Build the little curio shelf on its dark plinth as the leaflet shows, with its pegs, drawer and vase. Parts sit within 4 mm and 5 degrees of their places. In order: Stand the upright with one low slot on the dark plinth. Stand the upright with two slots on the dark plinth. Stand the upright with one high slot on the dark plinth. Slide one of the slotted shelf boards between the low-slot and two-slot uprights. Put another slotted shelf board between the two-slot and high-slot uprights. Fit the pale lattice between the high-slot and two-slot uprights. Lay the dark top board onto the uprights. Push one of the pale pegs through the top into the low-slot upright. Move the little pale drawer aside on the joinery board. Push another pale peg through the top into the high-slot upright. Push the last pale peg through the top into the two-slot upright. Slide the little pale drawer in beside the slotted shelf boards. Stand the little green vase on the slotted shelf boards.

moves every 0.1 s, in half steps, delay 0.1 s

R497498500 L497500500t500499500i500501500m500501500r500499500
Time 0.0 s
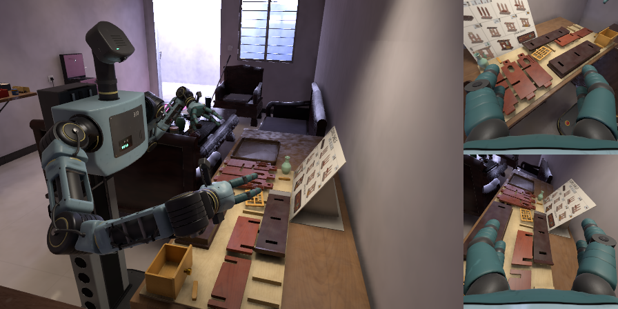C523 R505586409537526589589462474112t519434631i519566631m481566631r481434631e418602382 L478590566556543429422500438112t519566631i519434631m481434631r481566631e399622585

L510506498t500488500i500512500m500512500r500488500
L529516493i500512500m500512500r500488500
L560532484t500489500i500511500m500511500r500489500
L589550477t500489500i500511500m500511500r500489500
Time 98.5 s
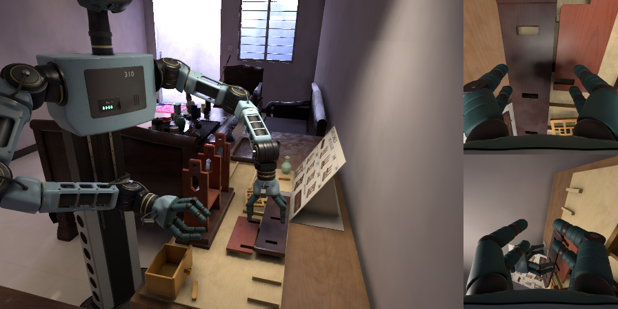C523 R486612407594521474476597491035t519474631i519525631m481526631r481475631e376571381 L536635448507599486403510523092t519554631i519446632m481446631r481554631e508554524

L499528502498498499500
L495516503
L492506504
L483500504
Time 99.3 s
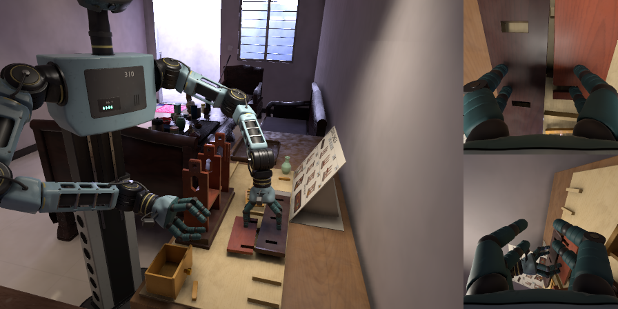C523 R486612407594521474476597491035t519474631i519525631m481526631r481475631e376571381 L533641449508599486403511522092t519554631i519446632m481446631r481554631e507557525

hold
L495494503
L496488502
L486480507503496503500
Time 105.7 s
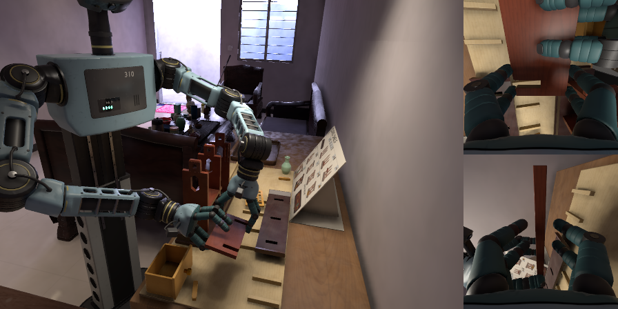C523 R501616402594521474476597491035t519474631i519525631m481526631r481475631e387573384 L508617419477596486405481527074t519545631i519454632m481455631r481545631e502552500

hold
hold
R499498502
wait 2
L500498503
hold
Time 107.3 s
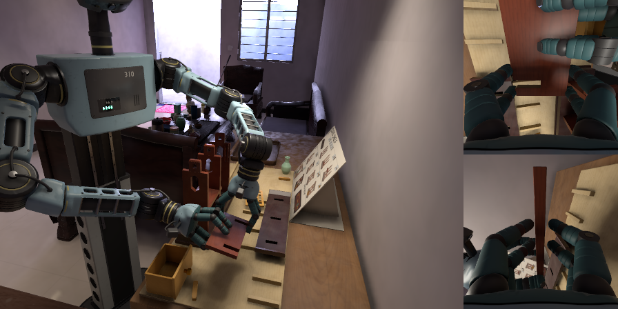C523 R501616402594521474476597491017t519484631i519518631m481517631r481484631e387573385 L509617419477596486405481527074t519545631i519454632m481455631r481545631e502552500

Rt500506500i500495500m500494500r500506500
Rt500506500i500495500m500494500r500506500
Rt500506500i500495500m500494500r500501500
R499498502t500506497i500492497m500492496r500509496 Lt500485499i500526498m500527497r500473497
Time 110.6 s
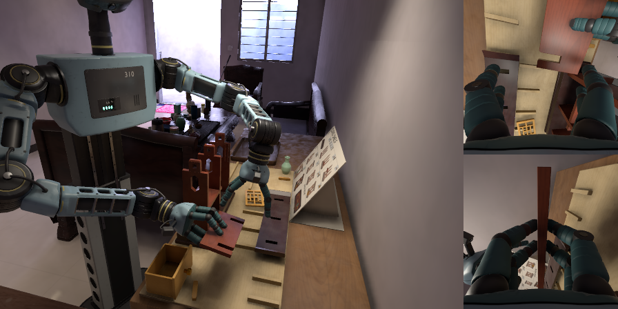C523 R497615404594520474477597491003t519492630i519511631m481510631r481491631e384573384 L518609428481597485402481505112t518566631i519435631m481434631r481566631e506549508

R369484537502500491500e412488482 L566498593511432499500
R362484539502500491500e408486486 L555506597513432497500
R359484539502500491500e407484491 L542516600513432497500
R359484539502500491500 L533524602513432497500
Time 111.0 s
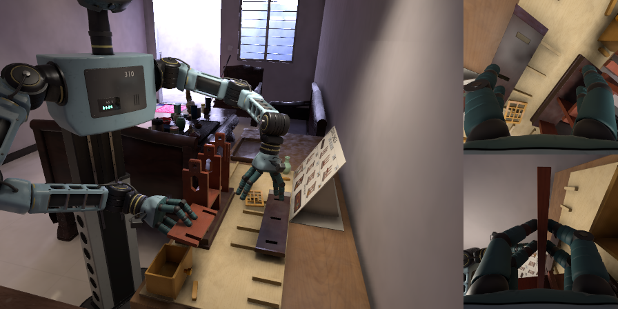C523 R475613410595517475480598493003t519492630i519511631m481510631r481491631e370572381 L530609444488598485408483464112t518566631i519434631m481434631r481566631e510547522

R360484541502500491500 L526528604513432500500
R369484545502500491500 L524530606513432500500
R401486564502500491500 L520534607513432500500
R439490584502500491500 L513538607513432497500e490494569
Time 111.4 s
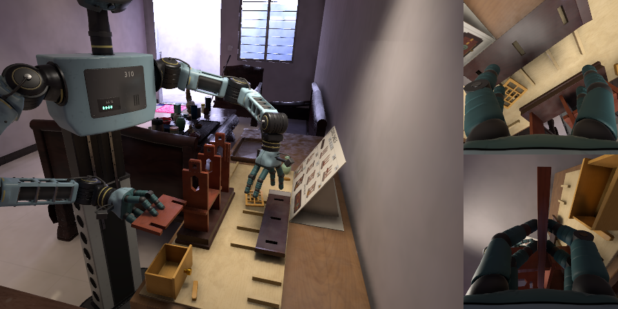C523 R452610417596514475484599494003t519492630i519511631m481510631r481491631e354568380 L535614462494599488430487430112t518566631i519434631m481434631r481566631e509547536

R483496608502500491500 L501548609513432497500e486492571
R514498625502500491500 L487556614513434497500
R529500635502500491500i500461469m500460468r500539469e571592574 L477564616513434500500
R532498640501500493500e574588587 L472562612511436499500
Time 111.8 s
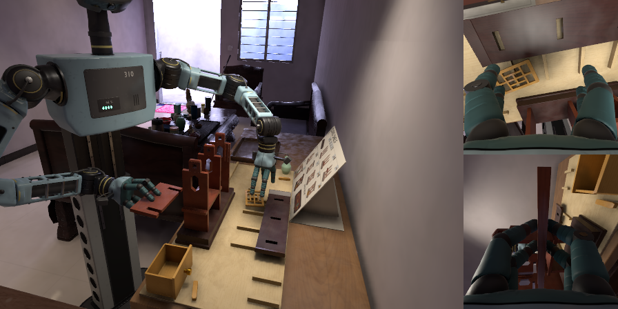C523 R449609435596509475489599495003t519492630i519511631m481510631r481491631e355577387 L535623481499600494463494407112t518566631i519434631m481434631r481566631e507546550

R532498640501500493500e572580598 L474552595510446500500
R531498642501500493500e566570606 L477540572508458499500
R532498640504498493500 L487522541506476499500
R532498640504498493500 L493510518503488500500
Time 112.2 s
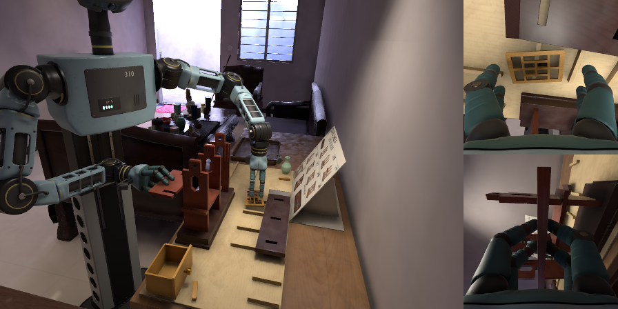C523 R455609459596505474494600495003t519492630i519511631m481510631r481491631e368591403 L531631496500600499494499400112t518566631i519434631m481434631r481566631e503545560

R532498638502498494500 L496502505
R532498635502498494500
R532500615501498496500
R534500588503498497500
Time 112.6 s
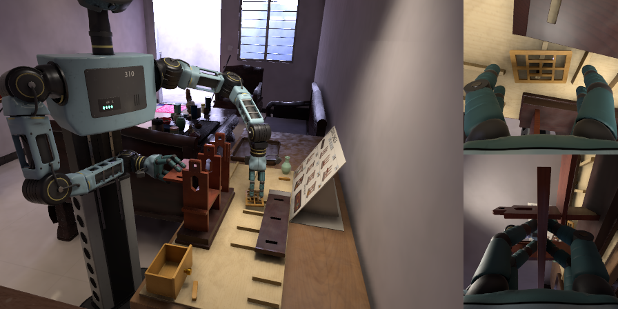C523 R461609483597501474498600497003t519492630i519511631m481510631r481491631e377599425 L531632498500600500497500400112t518566631i519434631m481434631r481566631e502545561

R529500550501498498500
R523500519
hold
hold
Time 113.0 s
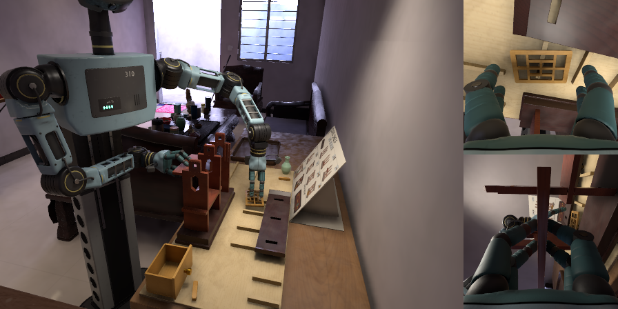C523 R466609491597500474499600497003t519492630i519511631m481510631r481491631e382599436 L531632498500600500497500400112t518566631i519434631m481434631r481566631e502545561

hold
hold
hold
hold
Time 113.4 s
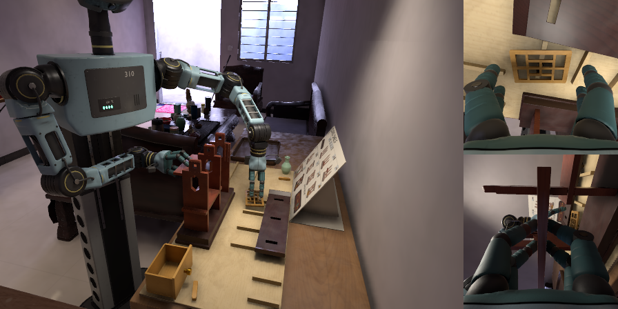C523 R467609491597500475499600497003t519492630i519511631m481510631r481491631e382599436 L531632498500600500496500400112t518566631i519434631m481434631r481566631e502545561

R497500497 L497498497
R495500496
Rt500525485
hold
hold
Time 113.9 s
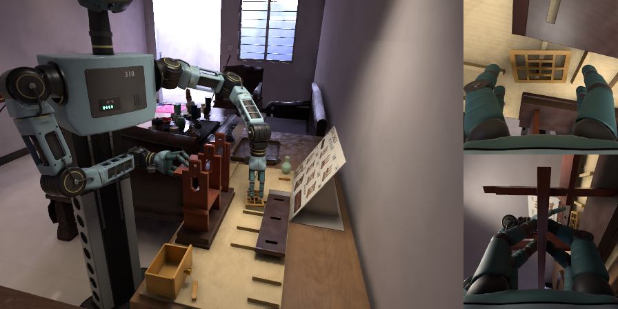C523 R467609491597500475499600497003t519492630i519511631m481510631r481491631e382599436 L531632497500600500496500400112t518566631i519434631m481434631r481566631e502545561

hold
Re493502505
Re480504512
Re470504517
R500498500e472504516
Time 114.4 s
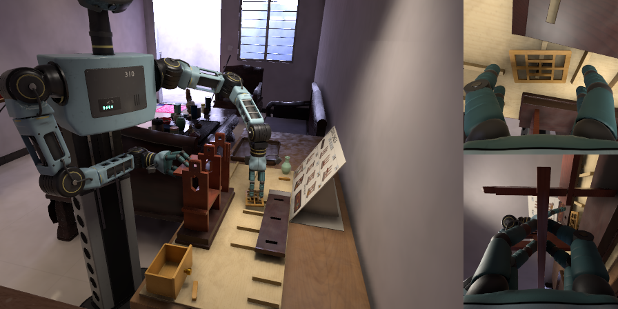C523 R467609491597500475499600497003t519492630i519511630m481510631r481491631e381599436 L531632497500600500496500400112t518566631i519434631m481434631r481566631e502545561

Re481502513
R507500498
R508498496500500497500
R511498496
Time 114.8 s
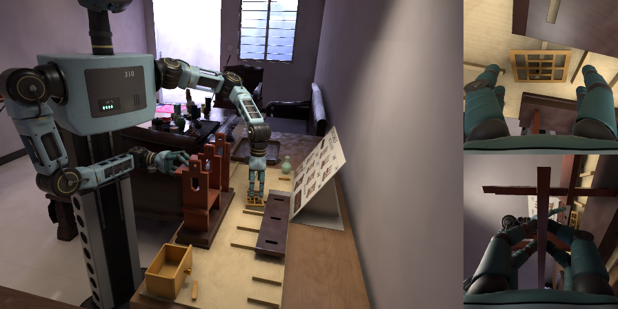C523 R468609491597500475499600497003t519492630i519511630m481510631r481491631e377600438 L531632497500600500497500400112t518566631i519434631m481434631r481566631e502545561

R511498496
R511498496
R511498496
R511498496
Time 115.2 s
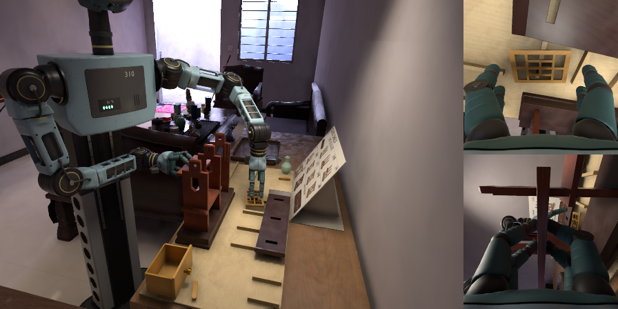C523 R470609490597499475500600497003t519492630i519511630m481510631r481491631e378599438 L531632497500600500496500400112t518566631i519434631m481434631r481566631e502545561

R511498496
R511498496
R511498496
R511500496
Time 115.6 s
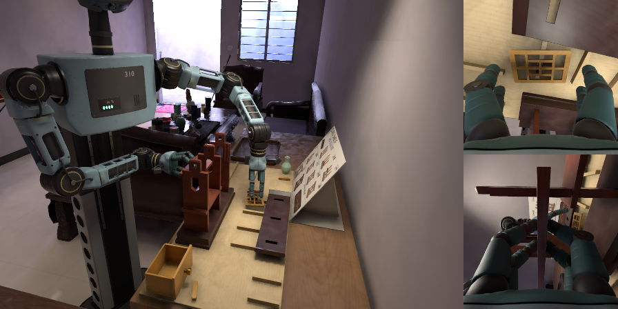C523 R472609490597499475500600497003t519492630i519511630m481510631r481491631e380599439 L531632497500600500496500400112t518566631i519434631m481434631r481566631e502545561

R511500496
R511498496
R511498496
R511498496
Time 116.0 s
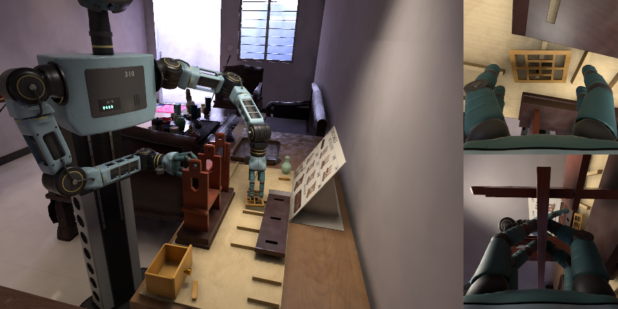C523 R475609489597499475500600497003t519492630i519511630m481510631r481491631e381599439 L531632497500600500496500400112t518566631i519434631m481434631r481566631e502545561

R511498496
R511498496
R511498496
R511498496
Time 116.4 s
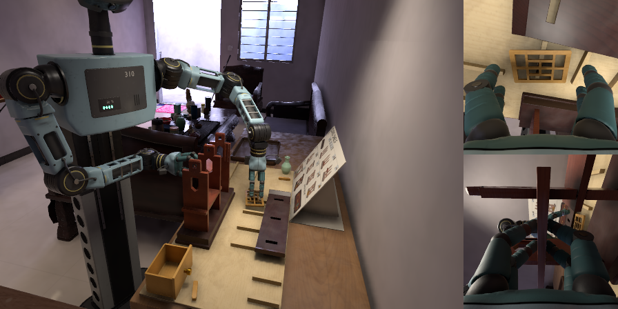C523 R477609488597499475500600497003t519492630i519511630m481510631r481491631e382599439 L531632497500600500496500400112t518566631i519434631m481434631r481566631e502545561

R511498496
R511500496
R511498496
R511498496m500460467
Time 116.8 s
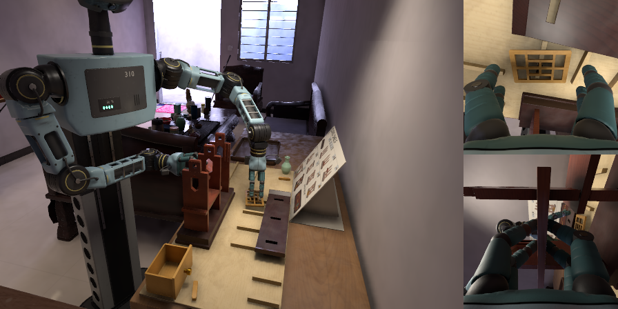C523 R480609488597499475500600497003t519492630i519511630m481510631r481491631e383599439 L531632497500600500496500400112t518566631i519434631m481434631r481566631e502545561

R511498496
R511498496
R511498496
R511498496
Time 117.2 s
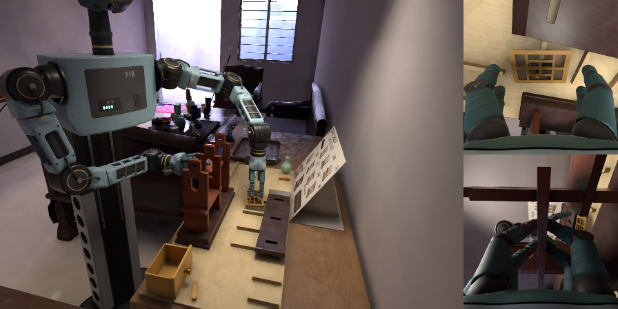C523 R482609487597499475500600497003t519492630i519511630m481510631r481491631e385598439 L531632497500600500496500400112t518566631i519434631m481434631r481566631e502545561

R511498496
R509498495
R509498495
R511498496
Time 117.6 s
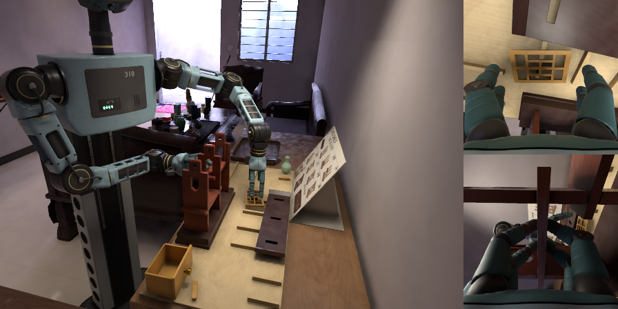C523 R485609486597499475500600497003t519492630i519511630m481510631r481491631e386598439 L531632497500600500496500400112t518566631i519434631m481434631r481566631e502545561

R512498495
R512498495
R511498496
hold
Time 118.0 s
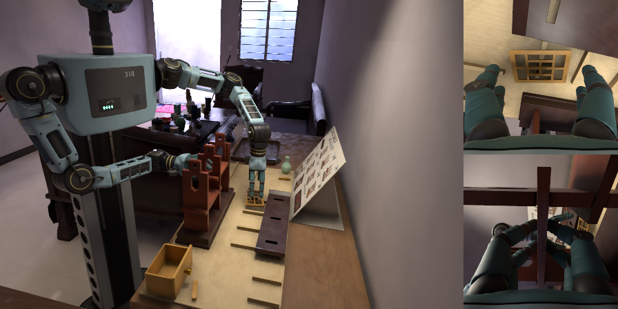C523 R487609486597499475500600497003t519492630i519511630m481510631r481491631e387598439 L531632497500600500497500400112t518566631i519434631m481434631r481566631e502545561

Rt500524486i500461468
hold
hold
Lt500506497i500493497m500493497r500506497
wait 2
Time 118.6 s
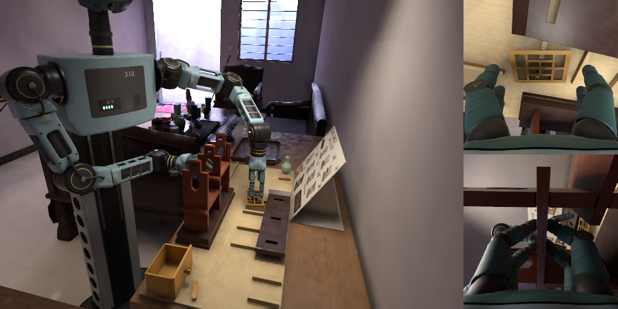C523 R488609486597499475500600497003t519492630i519511630m481510631r481491631e388597440 L531632497500600500496500400112t518567631i519433631m481433631r481567631e502545561

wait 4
R498498499500500500500
hold
hold
Rt500519490i500468478m500467477r500532479 L497512500
Rt500507497i500488494m500487494r500512494 L497528500
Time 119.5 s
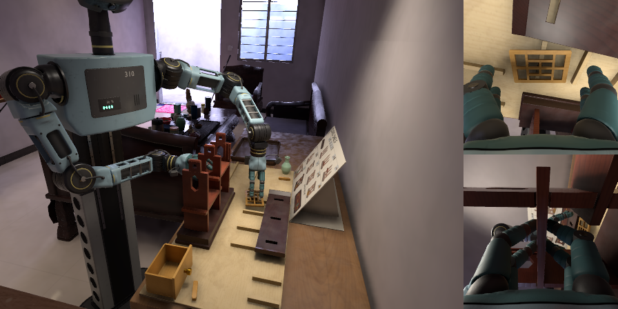C523 R488609486597499475500600498003t519492630i519511630m481510631r481491631e388597440 L531632497500600500496500400112t518572628i519428628m481427628r481572629e502545561

Rt500499500i500501500m500501500r500499500 L496544502
Rt500497500i500503500m500503500r500497500 L496550499
Rt500495500i500504500m500505500r500495500 L496548499
R494500501t500487500i500512500m500512500r500487500 L496540499
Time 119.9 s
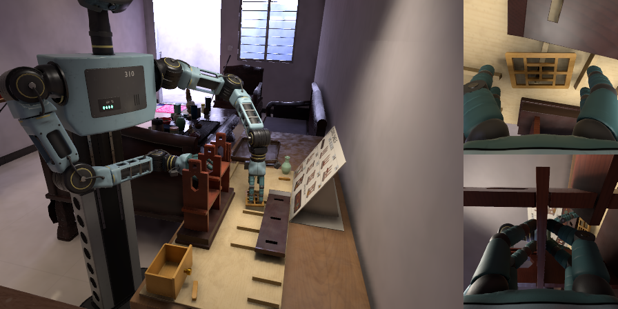C523 R488609486597499475500600497008t519489631i519513631m481513631r481489631e388597440 L531639498500600500497500400112t518572628i519428628m481427628r481572629e502548559

R482500503i500514500m500513499r500489500 L496532502
R465500508t500492500i500507500m500508500 L497524500
R440498516t500498500i500501500m500502500
R424498520r500499500 L497504500
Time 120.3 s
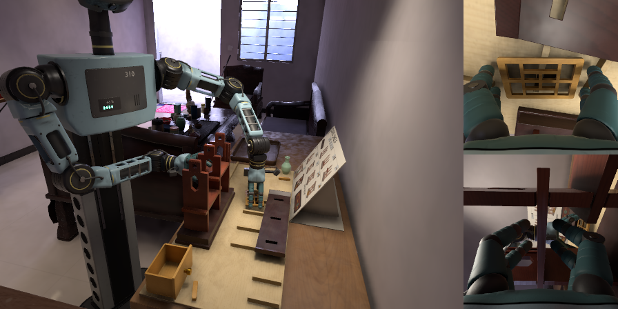C523 R486609486597500475500600498031t519477631i519525631m481524631r481478631e387598439 L531645498500600500497500400112t518572628i519428628m481427628r481572629e503551557

R425498519
R440498513
R462498508 Lr500500499
R482500503
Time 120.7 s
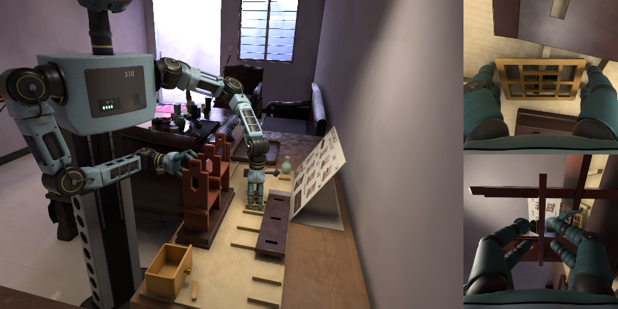C523 R474609489597500475500600497030t519477631i519523631m481523631r481477631e380599439 L531646498500600500497500400112t518572628i519428628m481427628r481573628e503551557

Lr500500499
Lr500500501
Lr500500501
hold
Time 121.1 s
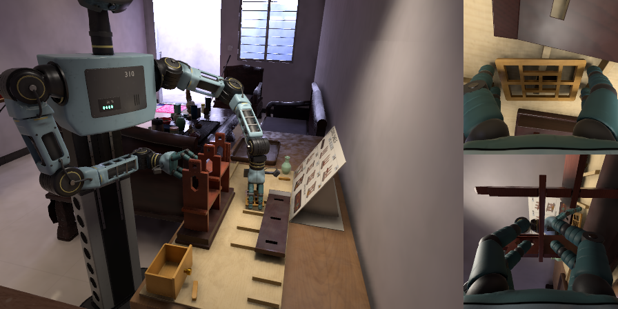C523 R472609490597499475500600497030t519477631i519523631m481523631r481477631e379599439 L531646498500600500496500400112t518572628i519428628m481427628r481573628e503551557

Lt500492503i500508503m500508503r500491503
Lt500485506i500520507m500520507r500479507
Lt500474507i500537508m500538508r500462508
Lt500466505i500552503m500552503r500448503
Lt500466504i500552502m500552502r500449502
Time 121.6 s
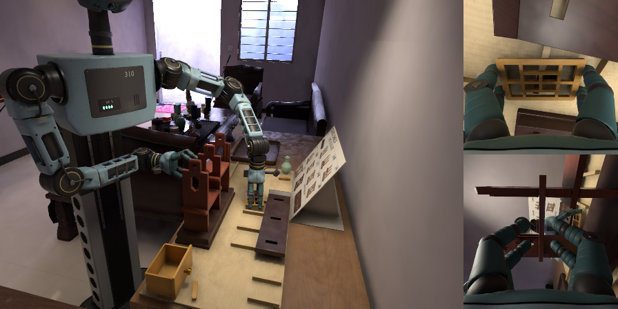C523 R472609490597499475500600497030t519477631i519523631m481523631r481477631e379599439 L531646498500600500497500400112t518565632i519435631m481435632r481565631e503551557

Lr500451502
Lt500469504i500550502m500550502r500453502
Lt500470504i500548503m500548503r500454503
Lt500471504i500546503m500546503r500456503
Lt500472504m500545503r500457503
R495500496t500497500i500502500m500502500r500498500 Lt500473505i500544504m500544504r500458504
R487504481506504502500 L497494500i500543504m500543504r500459504
R476510460513508503500i500502500r500498500 L497484500
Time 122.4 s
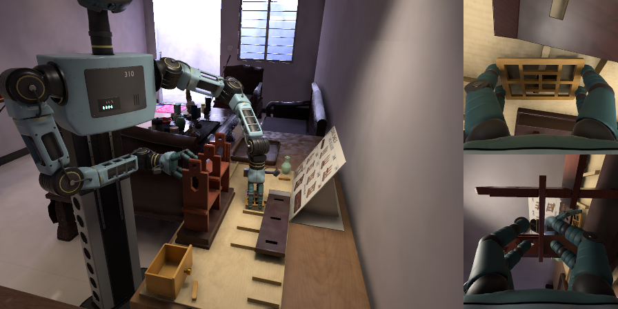C523 R472609489597499475500600498032t519476631i519524631m481524631r481476631e379599439 L531646498500600500496500400112t518563632i519436631m481436632r481563632e503551557

R458518429523514503500 L497468497
R442528400530518504500 L496456492496496502500t500483500i500531499m500532499r500469499
R433532383535522505500e435496431 L497442469485486506500t500494498i500512498m500514498r500484498
R431532376537524505500e433490427 L495428444473476511500t500496496i500510493m500511493r500486493
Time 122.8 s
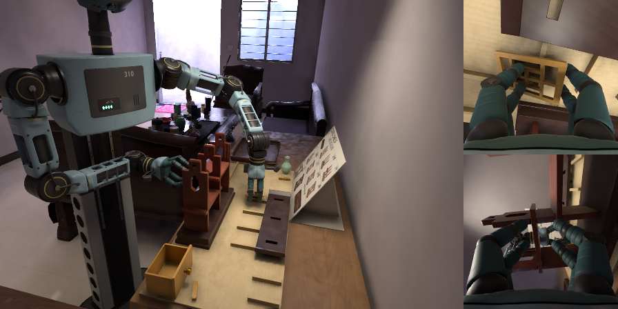C523 R465613476594506468497599512035t519474631i519525631m481525631r481475631e372600433 L530640497500600500498500400049t518537636i519471636m481470636r481532636e503549558

R431526373539526503500e432484428 L492414418463466516500t500510496i500480495m500480494r500519494
R432518374538526498500e432478431 L491408404459462518500t500522497i500467497m500467497r500533497
R452510411528520497500e453480453 L492432428470472514500t500524498i500465499m500465499r500535499
L493464461482484509500t500516499i500478499m500478499
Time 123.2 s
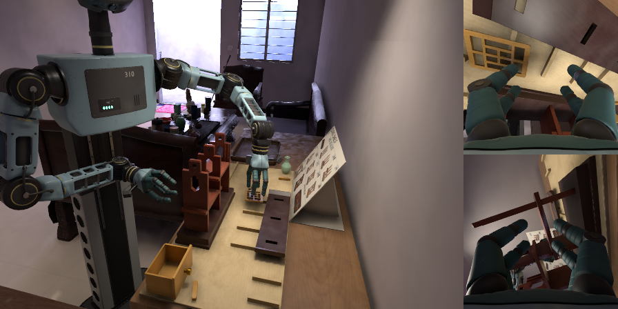C523 R454618455589516458499594534035t519474631i519525631m481525631r481475631e360597419 L530626483493597479518480404081t518551632i519454632m481454632r481547632e503546560

R491500485 Lr500510499
hold
L499498502
hold
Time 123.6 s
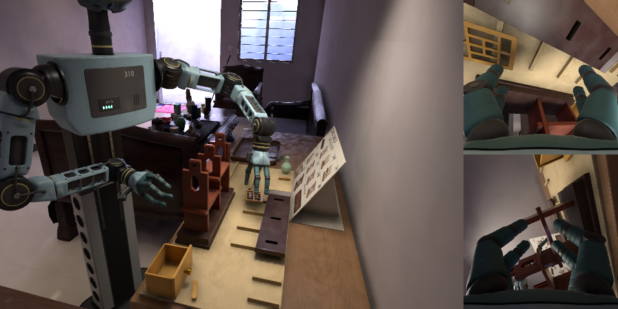C523 R452618452588518456500593538035t519474631i519525631m481525631r481475631e357596416 L529623480492596474523476406106t518561631i519439631m481439631r481561631e503546560

hold
R494500482510500498500 L493502512501504498500t500505500i500495500m500495500r500505500
R491502464520500498500 L489508530503510497500
R487504435535500495500 L481516554505520494500t500503500m500497500
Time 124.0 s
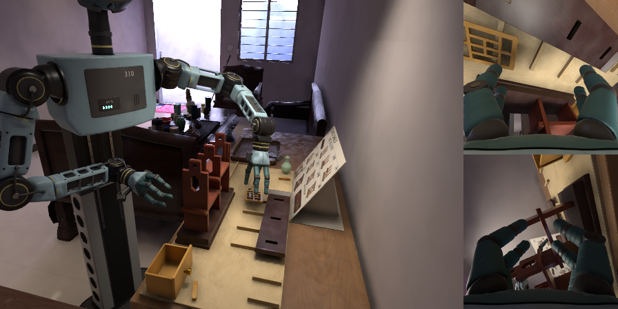C523 R452618450588518456501592540035t519474631i519525631m481525631r481475631e357596416 L529623481492596474521476405112t518564631i519436631m481436631r481564631e503545560

R483504414548502493500 L473524576506528492500m500499500
R485502399556504492500 L469528591508532491500
R489502397559506491500 L469528594508534491500
R496498401562510491500 L474524579506528492500
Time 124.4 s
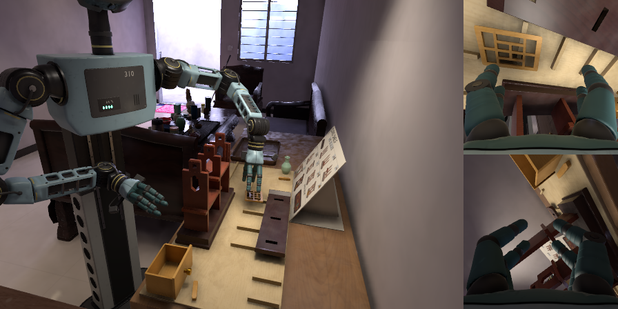C523 R450619436588527462504577564035t519474631i519525631m481525631r481475631e351589405 L525628494493597479505479402112t518566631i519434631m481434631r481566631e499543567

R504496404563512490500 L481518557505520494500
R514492411564516488500 L489510532503512497500
R522488414566520489500
R531482422567522488500
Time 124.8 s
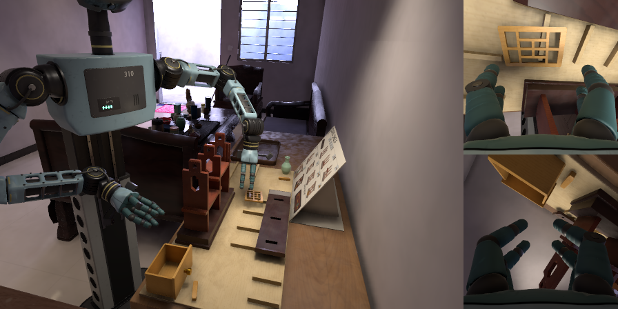C523 R451619420588535467514547587035t519474631i519525631m481525631r481475631e345579394 L522631503493598482492481402112t518566631i519434631m481434631r481566631e495540573

R536480428567522488500e507470467
R541474438565524487500e513476472
R544470443565524487500
R548468449565526487500
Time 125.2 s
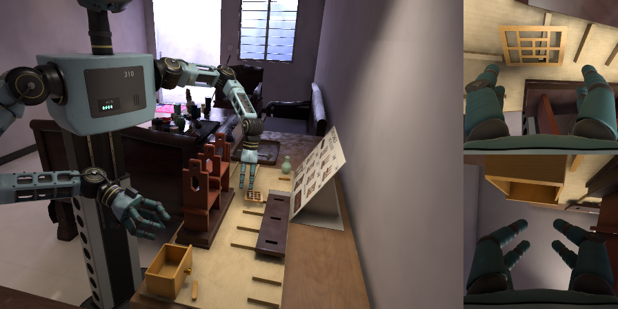C523 R458615407586542471528509596035t519474631i519525631m481525631r481475631e345574388 L522631503493598482492481402112t518566631i519434631m481434631r481566631e495540573

R548466451565526487500
R550462458564526488500
R549460463566526489500
R551460467564526491500
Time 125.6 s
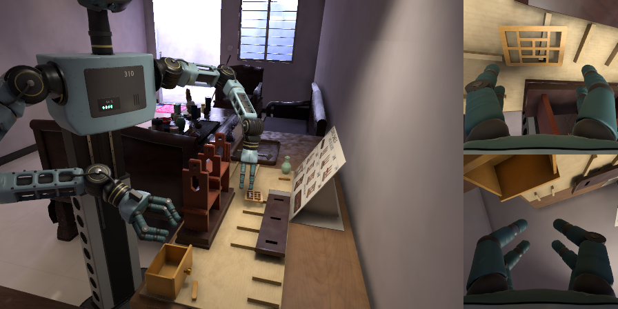C523 R467610399585546475542470586035t519474631i519525631m481525631r481475631e349572385 L522631503493598482492481402112t518566631i519434631m481434631r481566631e495540573

R549462468566528492500
R550462471566528492500
R548464473568530493500
R549464475568530496500
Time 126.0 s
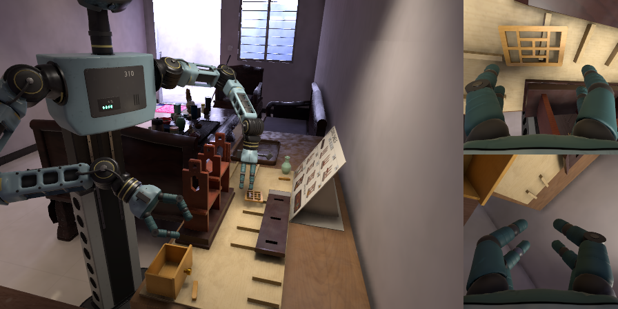C523 R476603394584551480552438559035t519474631i519525631m481525631r481475631e355573384 L522631503493598482492481402112t518566631i519434631m481434631r481566631e495540573

R547466477569530498500
R546470481570530500500
R544476484568532502500
R543480489569532505500
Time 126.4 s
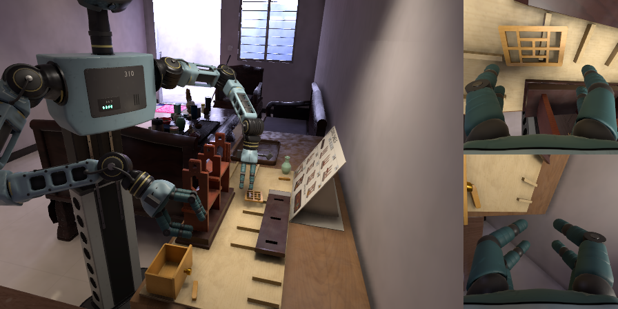C523 R485598390581558488559421519035t519474631i519525631m481525631r481475631e364575383 L522631503493598482492481402112t518566631i519434631m481434631r481566631e495540573

R543482492569532508500
R543486499570532509500
R542490506571532512500
R541492510569532513500
